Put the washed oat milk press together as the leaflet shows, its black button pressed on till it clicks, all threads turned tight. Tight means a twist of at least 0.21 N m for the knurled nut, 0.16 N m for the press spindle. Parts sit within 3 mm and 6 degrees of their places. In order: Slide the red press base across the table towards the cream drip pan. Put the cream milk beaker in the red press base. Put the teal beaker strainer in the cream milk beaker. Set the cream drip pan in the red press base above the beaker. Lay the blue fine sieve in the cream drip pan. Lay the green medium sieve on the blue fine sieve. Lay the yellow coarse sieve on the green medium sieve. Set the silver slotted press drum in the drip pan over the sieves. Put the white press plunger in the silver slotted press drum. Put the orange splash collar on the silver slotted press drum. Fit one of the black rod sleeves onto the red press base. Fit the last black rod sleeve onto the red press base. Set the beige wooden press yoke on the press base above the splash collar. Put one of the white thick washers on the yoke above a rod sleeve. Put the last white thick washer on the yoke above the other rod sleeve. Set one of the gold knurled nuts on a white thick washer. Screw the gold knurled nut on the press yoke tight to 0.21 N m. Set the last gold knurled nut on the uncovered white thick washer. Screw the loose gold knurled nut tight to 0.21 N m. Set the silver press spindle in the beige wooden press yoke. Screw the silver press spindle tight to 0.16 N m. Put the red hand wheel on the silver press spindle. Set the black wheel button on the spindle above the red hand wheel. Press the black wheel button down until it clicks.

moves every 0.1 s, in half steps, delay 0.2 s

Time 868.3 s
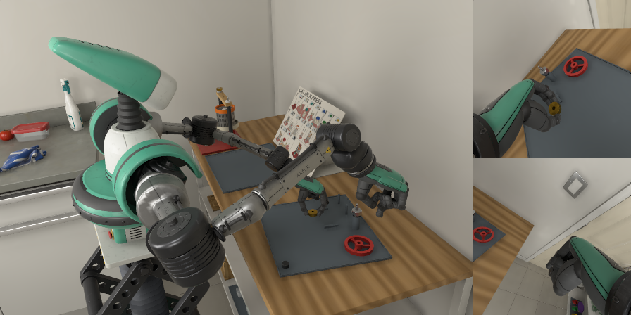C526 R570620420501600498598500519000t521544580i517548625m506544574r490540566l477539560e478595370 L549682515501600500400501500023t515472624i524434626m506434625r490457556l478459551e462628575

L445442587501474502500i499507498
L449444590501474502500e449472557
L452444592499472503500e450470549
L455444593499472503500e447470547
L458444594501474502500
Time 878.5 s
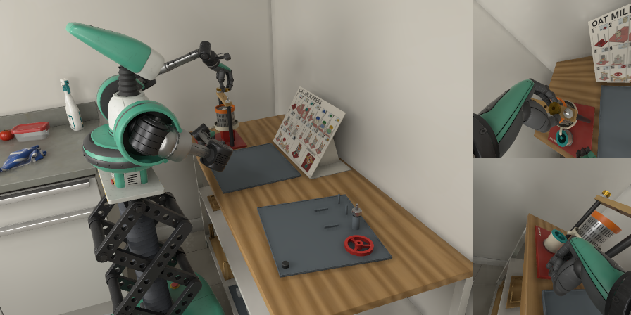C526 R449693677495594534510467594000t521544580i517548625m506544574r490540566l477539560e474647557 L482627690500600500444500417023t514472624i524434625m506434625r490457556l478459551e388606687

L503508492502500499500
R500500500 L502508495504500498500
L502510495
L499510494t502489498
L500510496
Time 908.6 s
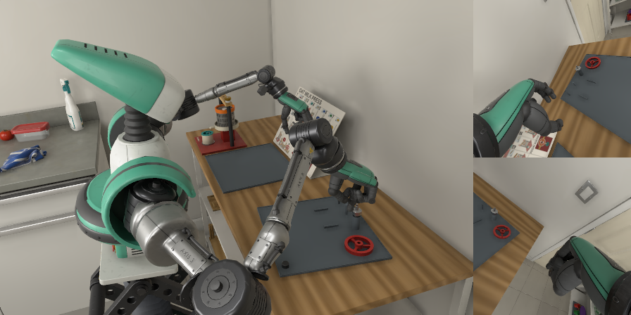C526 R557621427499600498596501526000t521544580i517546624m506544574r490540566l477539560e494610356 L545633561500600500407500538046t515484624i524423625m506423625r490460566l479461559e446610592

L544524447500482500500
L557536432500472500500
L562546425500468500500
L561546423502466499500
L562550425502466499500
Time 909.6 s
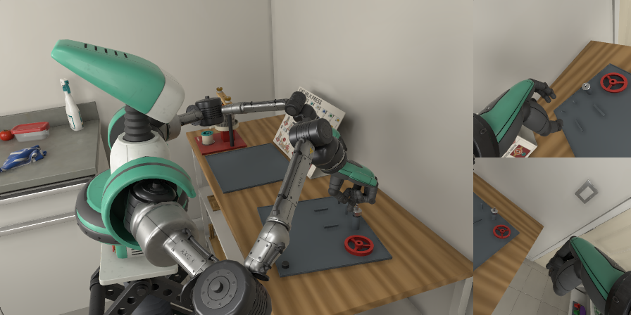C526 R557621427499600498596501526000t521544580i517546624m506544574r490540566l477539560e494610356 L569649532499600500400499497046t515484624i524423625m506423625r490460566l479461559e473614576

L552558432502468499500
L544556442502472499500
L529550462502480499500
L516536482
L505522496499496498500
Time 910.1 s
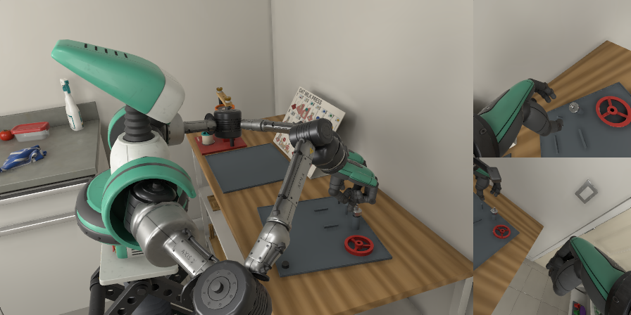C526 R557621427499600498596501526000t521544580i517546624m506544574r490540566l477539560e494610356 L583663514499600500405499470046t515484624i524423625m506423625r490460566l479461559e488618554

hold
hold
hold
hold
L503514497
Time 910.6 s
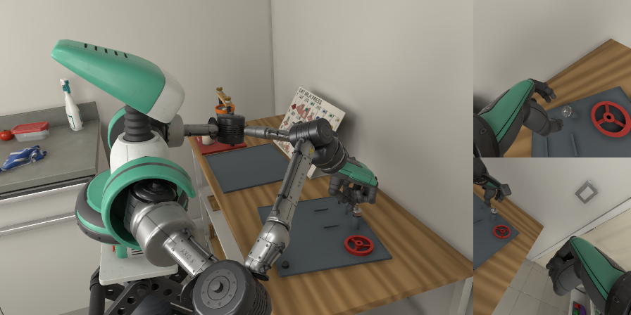C526 R557621427499600498596501527000t521544580i517546624m506544574r490540566l477539560e494610356 L585668511500600500406500465046t515484624i524423625m506423625r490460566l479461559e490620550

L506532493
L506548493501500502500
L503552497e500514487
L500546500
L498538501
L498526501
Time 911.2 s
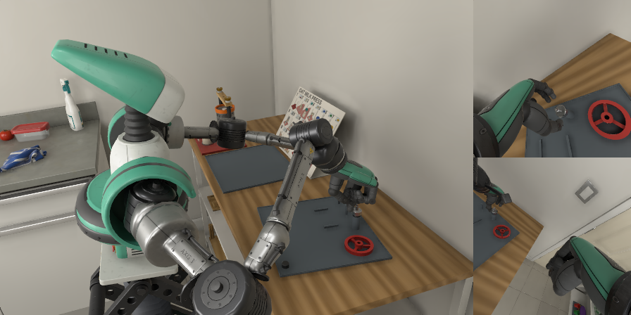C526 R557621427499600498596501526000t521544580i517546624m506544574r490540566l477539560e494610356 L586677510499600500406499465046t515484624i524423625m506423625r490460566l479461559e490623547

L500516500
hold
hold
hold
Lt500497500i500502500m500503500
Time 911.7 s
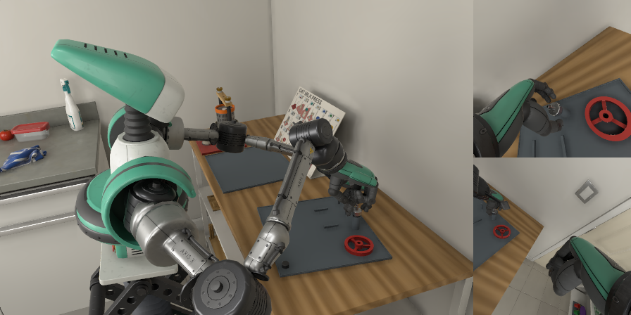C526 R557621427499600498596501526000t521544580i517546624m506544574r490540566l477539560e494610356 L586683510499600500406499465046t515484624i524423625m506423625r490460566l479461559e490626546

Lt500492500i500508500m500508500
L500500500t500488500i500511500m500512500
Lt500489500i500511500m500512500
Lt500490500i500510500m500507500
Lt500502500i500504500m500499500
Lt500497499i499500500m500502499
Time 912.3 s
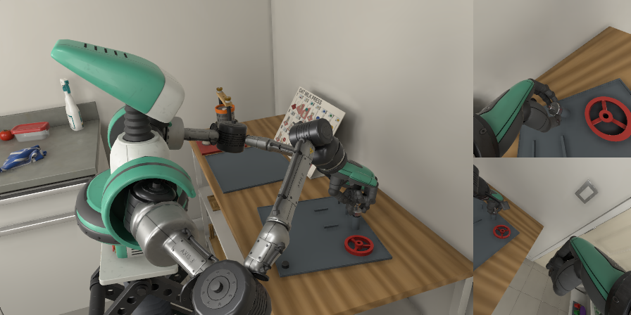C526 R557621427499600498596501526000t521544580i517546624m506544574r490540566l477539560e494610356 L586683510499600500406500465025t516474625i524434625m506434626r490460566l479461559e490626546

Lt501491497i499501499m500505498r500500498l500500498
Lt501486497i499503499m500507498r500500497
Lt501490498m500505499l501500497
Lt500490498i499505499m500506498r500500497
Lr500500497l501499498
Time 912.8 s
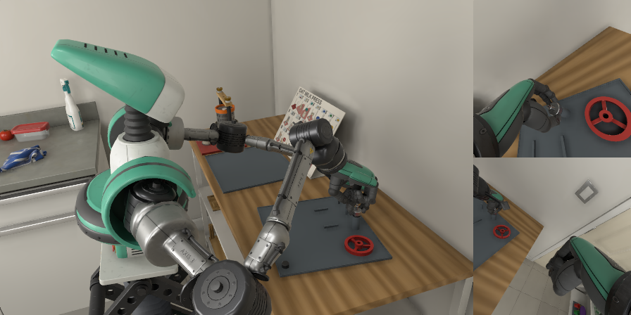C526 R557621427499600498596501526000t521544580i517546624m506544574r490540566l477539560e494610356 L586683510499600500406500465023t516473624i524434625m506435625r490460564l479461558e490626546

Ll500500498
Lr500500497l500500498
Lt500489498l500500498
Lt500489497r500500497l500499498
Lm500507498r500499497l500499498
L500496500t501488497i499505499l500499498
L500490500i499506498
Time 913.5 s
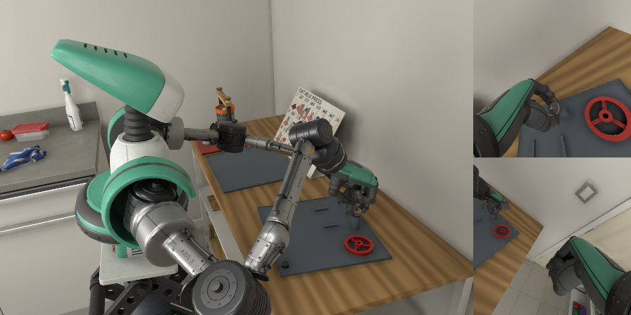C526 R557621427499600498596501526000t521544580i517546624m506544574r490540566l477539560e494610356 L586683510499600500406500465023t515473624i523435625m506435625r490460559l479460553e490626546

L500474500r499499499l500499499
L498452501
L495424504
L490408516t501486496m499508497r500498499
L472426544500502500500e481470559
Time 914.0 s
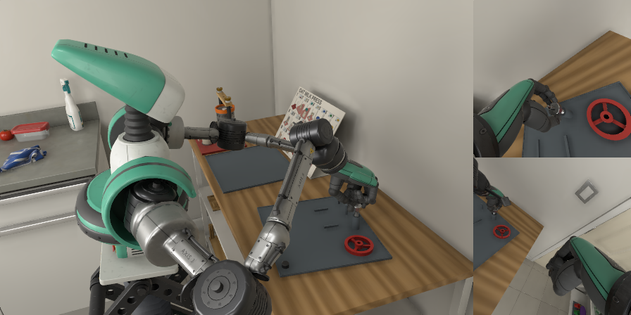C526 R557621427499600498596501526000t521544580i517546624m506544574r490540566l477539560e494610356 L586677510500600500406500465023t516473624i523435625m506435626r490458557l478458551e490624547

L456458576500504500500e461482586
L449488590500506500500e447496591
L451500584500506500500e446502578
L462504561
L475502540
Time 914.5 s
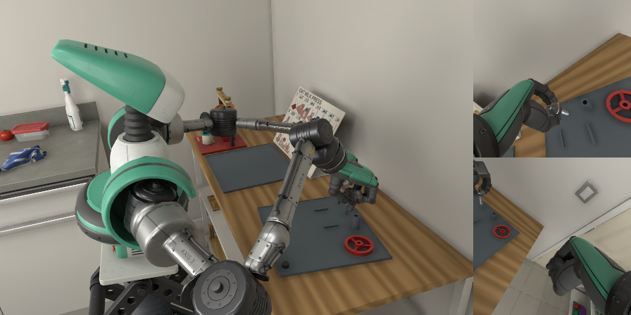C526 R557621427499600498596501527000t521544580i517546624m506544574r490540566l477539560e494610356 L578664525500600500405501468023t516473624i523435625m506435626r490457556l478458551e483619563

L489500518
hold
hold
L500498500t500487497
hold
B500505501
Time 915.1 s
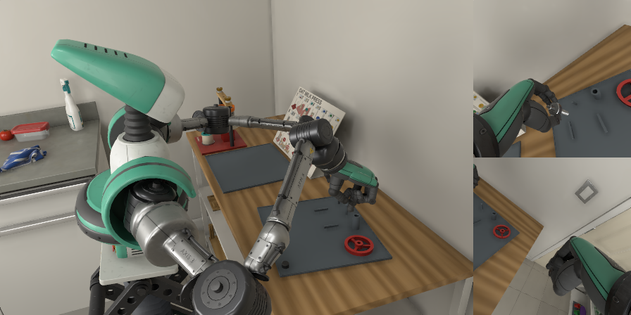C526 R557621427499600498596501526000t521544580i517546624m506544574r490540566l477539560e494610356 L573665533500600500405500469023t516473624i523435625m505435626r490457556l478458551e476619571

B501513503
B501523506
B502532508
B502542510
B502550512
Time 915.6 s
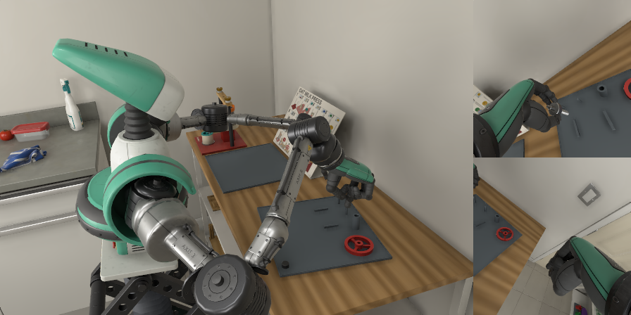C526 R557621433499600498596501528000t521544580i517546624m506544574r490540566l477539560e494610361 L571665540500600501405500468023t516473624i523435625m505435626r490457556l478458551e475619576

Lt499486496 B502556514
B502560516
B503564516
B503568517
B503570517
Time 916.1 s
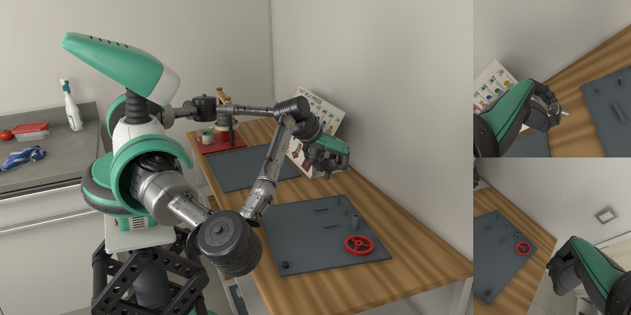C526 R551621467499600498595501532000t521544580i517546624m506544574r490540566l477539560e493610389 L561665574500600501407500463023t515473624i523435625m505435626r490457556l478458551e464619603

B502569518
B502567517
B502564516
B503560515
B503554514
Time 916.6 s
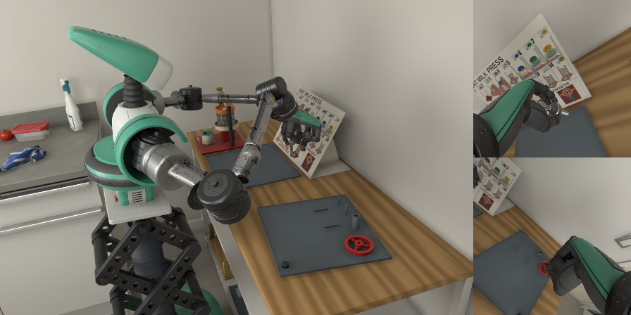C526 R542621510500600497593501538000t521544580i517546624m506544574r490540566l477539560e489610427 L545665617500600500409500458023t515473624i523435625m505435626r490457556l478458551e447619639

B502548512
B501540510
B501531508
B501521505
B501512503
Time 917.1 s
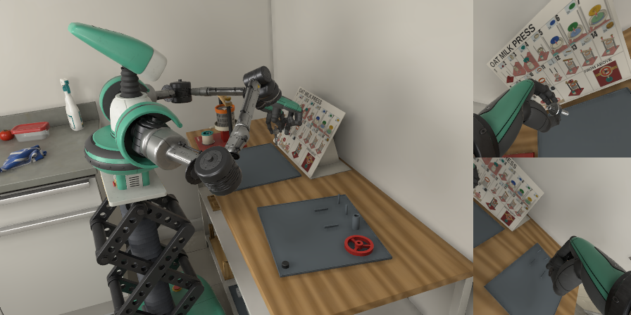C526 R534621540500600497591501542000t521544580i517546624m506544574r490540566l477539560e485610456 L533665647500600500411500454023t515473624i523435625m505435626r490457556l478458551e432619666

hold
hold
hold
hold
hold
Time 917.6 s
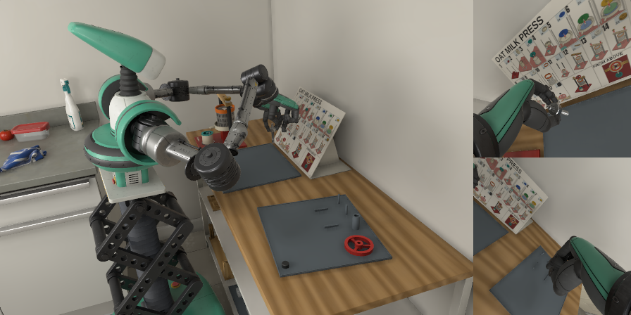C526 R533621544500600498590501543000t521544580i517546624m506544574r490540566l477539560e484610463 L531665651500600500412500453023t515473624i523435625m505435626r490457556l478458551e429619672

hold
hold
hold
R494514520502496499500 L490484516
R487532543504490498500 L477468535500502500500
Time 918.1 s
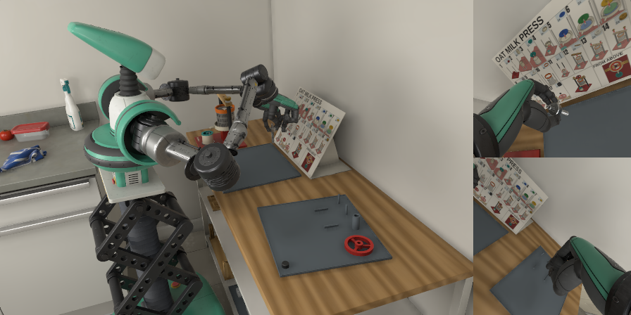C526 R533621544500600498590501543000t521544580i517546624m506544574r490540566l477539560e483610463 L531665651500600500412500453023t515473624i523435625m505435626r490457556l478458551e429619672

R480550571505484497500 L463452559500504500500
R475562584505482497500 L453444575500504500500
R470566593508480498500 L447436582500504500500
R468566592508478498500 L446434580500506500500e439470535
R465564591510476498500 L446434578498506501500
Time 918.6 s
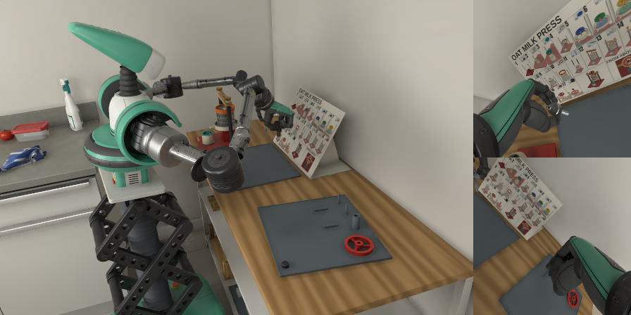C526 R529632559501600501585498553000t521544580i517546624m506544574r490540566l477539560e487614467 L523655664500600501411500455023t515473624i523435625m505435626r490457556l478458551e421616678

R460562589510476498500 L446434578498506501500
R453558590510476498500 L445434576500504500500
R449556590509476496500e516536545 L444432574500504500500
R445554587509476496500 L441432573500506500500
R443552586510476498500 L439432572500506500500
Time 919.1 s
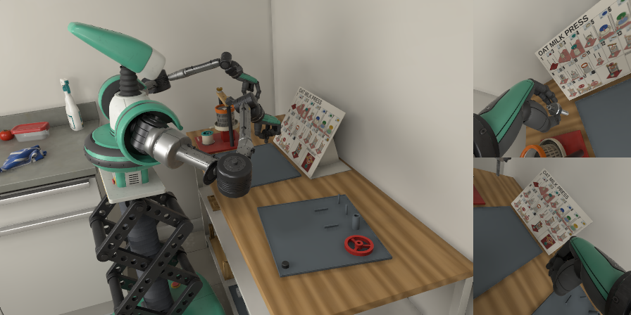C526 R519648583502600509572492569000t521544580i517546624m506544574r490540566l477539560e493625478 L509638684500600500409500459023t515473624i523435625m505435626r490457556l478458551e405610685

R437550584510474498500 L434434568500504500500
R432546582510474498500 L429438561500504500500
R427542580512474497500 L422446556500504500500t501487497e443484504
R424540579512474497500 L421456549500506500500e442484503
R424536579510474498500 L428476540
